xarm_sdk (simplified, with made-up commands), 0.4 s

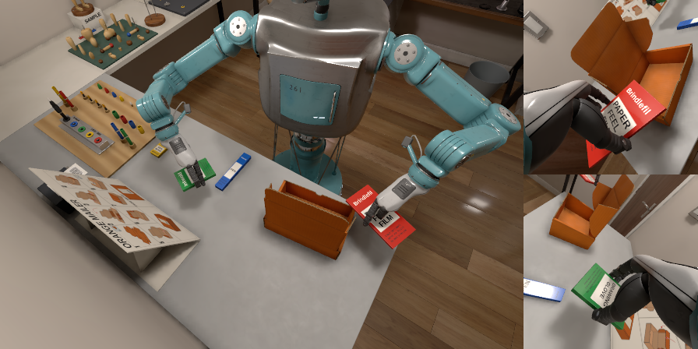R 511 -261 159, 0 0 -100, 60 80 0, 71, tips 15 8 125, 21 96 127, 4 93 125. L 482 286 182, 0 0 -100, -82 58 0, 54, tips 15 -2 124, 15 -97 125, 6 -45 63. Base. Camera 873 131 853, -50 -23 -83, -34 94 -5
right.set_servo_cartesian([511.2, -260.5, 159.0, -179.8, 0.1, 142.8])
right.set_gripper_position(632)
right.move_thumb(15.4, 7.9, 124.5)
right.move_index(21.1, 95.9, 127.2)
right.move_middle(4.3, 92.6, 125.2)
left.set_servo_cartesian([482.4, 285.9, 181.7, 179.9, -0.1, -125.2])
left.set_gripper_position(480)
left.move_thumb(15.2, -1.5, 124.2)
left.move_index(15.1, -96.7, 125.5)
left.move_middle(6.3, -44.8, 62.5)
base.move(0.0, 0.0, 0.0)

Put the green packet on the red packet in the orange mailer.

right.set_servo_cartesian([504.5, -237.1, 163.8, -180.2, -0.1, 125.8])
right.set_gripper_position(500)
right.move_thumb(15.4, 16.8, 124.3)
right.move_index(21.1, 94.9, 127.4)
right.move_middle(4.7, 85.0, 125.1)
left.set_servo_cartesian([500.0, 319.5, 164.8, 180.0, 0.2, -124.9])
left.set_gripper_position(345)
left.move_thumb(15.3, -11.3, 124.5)
left.move_index(14.8, -87.7, 126.8)
left.move_middle(6.3, -44.8, 62.4)
base.move(-0.2, -0.2, 0.0)
